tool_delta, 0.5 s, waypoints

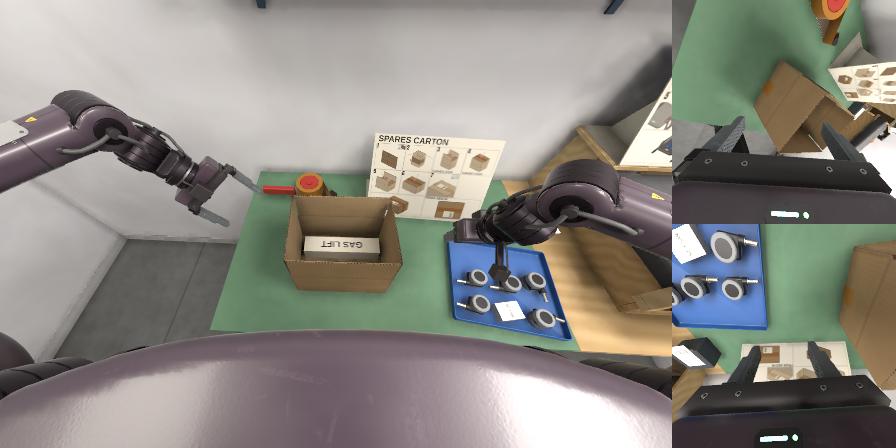R 324 500 275, 7 93 35, -100 5 7, 67. L -240 446 338, 58 82 -2, 72 -50 48, 110. Base. Head 0 57. Camera 1491, 0 84 54, 100 0 0

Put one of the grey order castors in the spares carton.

R554450510513510579500 L500500500500500500500 B500499500
